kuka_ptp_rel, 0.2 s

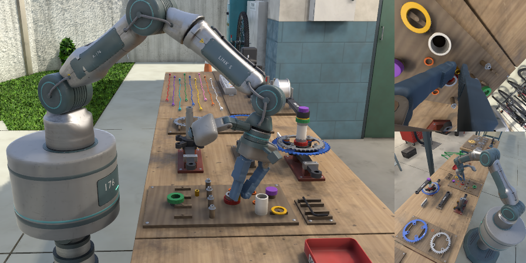R joints 12 48 78 -15 66 -133, 610 -189 38, -25 -19 -95, -75 -58 32, 10. Torso joints 159. Base. Camera 756 -1114 513, -25 92 -32, 97 26 0

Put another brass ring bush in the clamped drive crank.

PTP_REL {A1 -2.42, A2 -5.47, A3 7.27, A4 -0.64, A5 -1.82, A6 0.96}
GRIP(7.3)
